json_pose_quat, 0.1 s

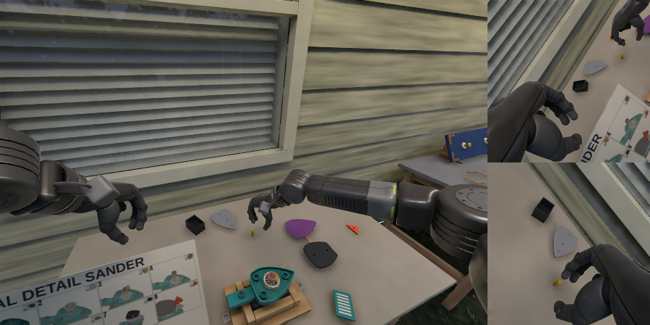R 577 -59 134, -1 0 -100, 74 67 -1, 34, tips 15 23 124, 23 70 125, 7 73 125, -10 40 66, -21 39 59. L 372 222 323, 0 0 -100, -98 18 0, 19, tips 15 -30 124, 24 -63 125, 7 -64 125, -10 -41 66, -21 -39 60. Base. Camera 105 0 613, 89 -1 -46, -1 -100 0
{"right": {"position": [0.577, -0.059, 0.134], "rotation": [0.003, -0.406, -0.914, 0.004], "gripper": 0.034, "thumb": [0.015, 0.023, 0.124], "index": [0.023, 0.070, 0.125], "middle": [0.007, 0.073, 0.125], "ring": [-0.010, 0.040, 0.066], "little": [-0.021, 0.039, 0.059]}, "left": {"position": [0.372, 0.222, 0.323], "rotation": [0.002, -0.642, 0.767, 0.000], "gripper": 0.019, "thumb": [0.015, -0.030, 0.124], "index": [0.024, -0.063, 0.125], "middle": [0.007, -0.064, 0.125], "ring": [-0.010, -0.041, 0.066], "little": [-0.021, -0.039, 0.060]}, "base": [0.000, 0.000, 0.000]}

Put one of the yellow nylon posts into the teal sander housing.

{"right": {"position": [0.617, -0.049, 0.095], "rotation": [-0.001, -0.419, -0.908, 0.001], "gripper": 0.028, "thumb": [0.015, 0.025, 0.124], "index": [0.023, 0.067, 0.125], "middle": [0.007, 0.068, 0.125], "little": [-0.021, 0.039, 0.060]}, "left": {"thumb": [0.015, -0.029, 0.124], "index": [0.024, -0.064, 0.126], "little": [-0.021, -0.039, 0.059]}}
